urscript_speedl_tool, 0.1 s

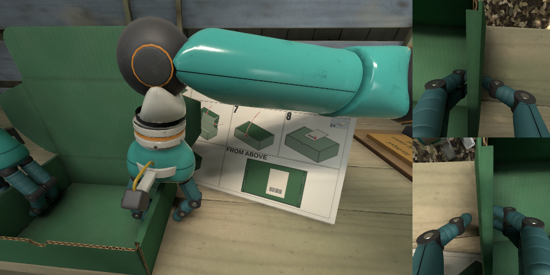R -71 251 183, -10 99 1, -99 -10 8, 29, tips 0 -24 145, 12 22 147, -12 22 146. L -310 254 201, 8 100 0, -99 8 8, 3, tips 0 8 142, 12 -13 145, -12 -13 145. Base. Head -20 30. Camera 1059, 0 50 86, 100 0 0

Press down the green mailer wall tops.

speedl(in_tool([0.003, 0.015, -0.145, -0.66, 0.02, 0.00]), a=5) # right
rq_move(196) # right
set_thumb([0.000, 0.000, 0.000]) # right
set_index([0.000, 0.000, 0.000]) # right
set_middle([0.000, 0.000, 0.000]) # right
speedl(in_tool([0.000, 0.000, 0.000, 0.00, 0.00, 0.00]), a=5) # left
rq_move(255) # left
set_thumb([0.000, 0.000, 0.000]) # left
set_index([0.000, 0.000, 0.000]) # left
set_middle([0.000, 0.000, 0.000]) # left
set_base([0.000, 0.000, 0.00])
set_head([0.00, 0.00])
